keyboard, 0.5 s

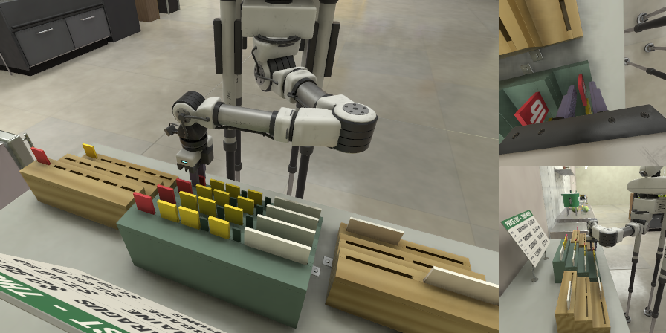R -136 558 612, -1 100 0, 35 0 93, 25. Base. Camera 623, 1 64 77, 100 -1 0

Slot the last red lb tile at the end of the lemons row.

> r11 x1
